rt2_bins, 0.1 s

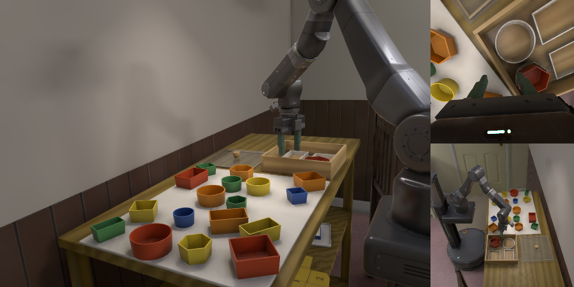R 498 -331 919, 0 0 -100, -40 -91 0, 66. Base. Camera 70 786 1243, 54 -81 -24, -84 -54 -6

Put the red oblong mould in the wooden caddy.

0 142 141 128 128 128 133 96 128 128 128
